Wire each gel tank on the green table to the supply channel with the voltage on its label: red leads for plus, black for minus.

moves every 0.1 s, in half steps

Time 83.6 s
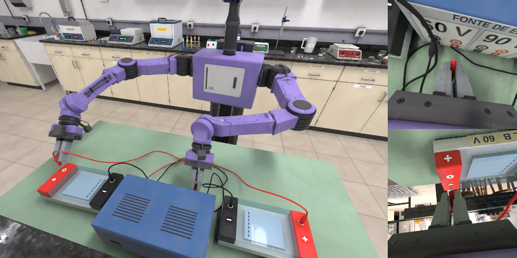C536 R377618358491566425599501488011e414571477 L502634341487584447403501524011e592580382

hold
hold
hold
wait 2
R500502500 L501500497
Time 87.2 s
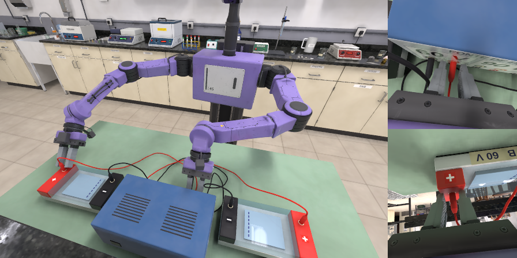C536 R378627359491566425599500488026e414575476 L500633332486583447403500526026e589581382

hold
R501496502 L502498504
R501490506 L502492506
R502482514 L502480510
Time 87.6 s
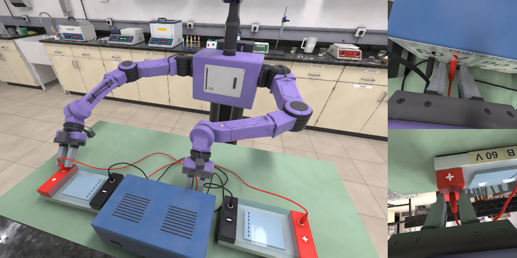C536 R378626359491566425599499488026e414574477 L500633332486583446403500526026e589581382

R504466529 L506460519
R507450543 L508440529e518476497
R511436556 L514428542e524470496
R514428564500500500540 L516424554500500500540e524466496
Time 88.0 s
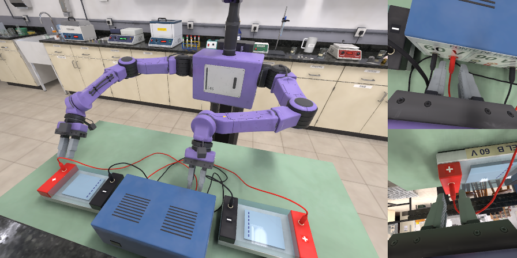C536 R379618366491566425599500488026e412570485 L502624337486583446403500526026e592577382

R510428570500500500540 L523424560496500502540e533462495
R504430575500500500539 L531426563490500502539
R494436577 L543430560480500504500
R485444576 L551438554475500507500e560474503
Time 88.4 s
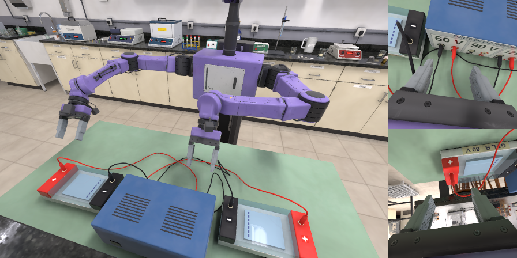C536 R380606379491565425599500488070e411568500 L507610348484580442403500526069e599570381

R480458561 L547452539475500507500
R483472542 L536468524481500506500
R492486521 L520484511
hold
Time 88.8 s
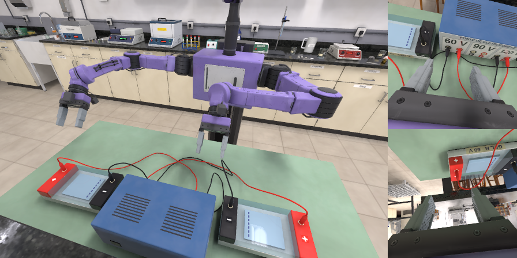C536 R377600387491566425599500488070e411569507 L514603354481571432404499526069e608568382

hold
hold
hold
hold
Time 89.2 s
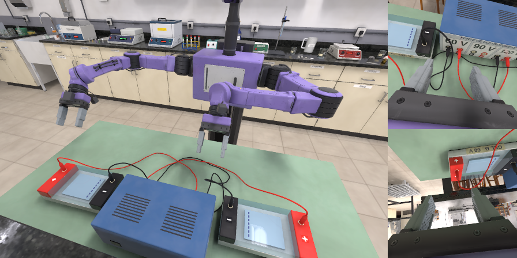C536 R377600388491566425599500488070e411569507 L514603354481571432403499526069e608567382

hold
hold
hold
hold
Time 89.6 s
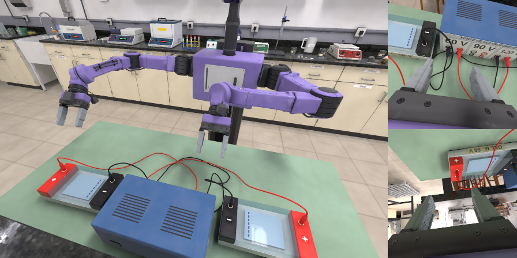C536 R377600388491566425599500488070e411569507 L514603354481571432403499526069e608567382

hold
hold
hold
hold
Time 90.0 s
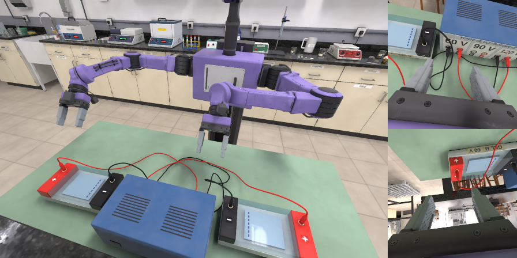C536 R377600388491566425599500488070e411569507 L514603354481571432403499526069e608567382

done
